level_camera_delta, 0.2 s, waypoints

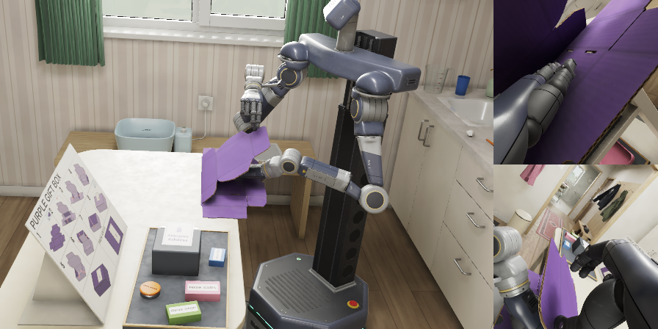R 81 720 1845, -1 88 -48, -3 -48 -88, 60, tips 16 9 124, 24 84 125, 6 84 125, -10 40 66, -21 39 60. L 47 951 1805, -31 94 11, 88 33 -34, 30, tips 55 -104 74, 27 -143 97, 4 -154 101, -18 -144 97, -40 -123 85. Base. Camera 1747, 3 43 90, 100 -7 0

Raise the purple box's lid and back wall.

R500498499500500500502t500499500i500499500m500501500r500501500l500501499 L502507499499500496486t500500500i500503504m500509509r500502502l500500500 B500500500
